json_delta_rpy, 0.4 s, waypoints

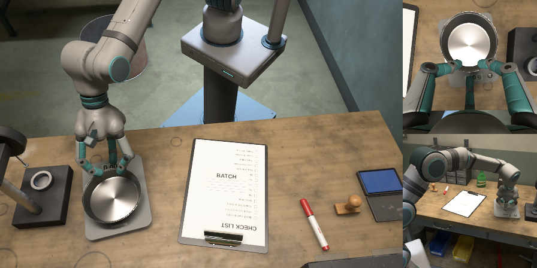R 715 161 983, 31 29 -91, 30 -93 -20, 42, tips 0 -31 179, 27 15 179, -27 15 178. Camera 850 589 1695, -42 -36 -83, -64 77 -1

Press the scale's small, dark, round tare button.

{"arm": {"position": {"x": 5.6, "y": -30.8, "z": 20.0}, "rotation": {"roll": -12.6, "pitch": -4.3, "yaw": 12.8}, "thumb": {"thumb_x": 0.0, "thumb_y": 0.8, "thumb_z": -0.8}, "index": {"index_x": -0.1, "index_y": 0.0, "index_z": -0.4}, "middle": {"middle_x": 0.1, "middle_y": -0.1, "middle_z": 0.0}}}
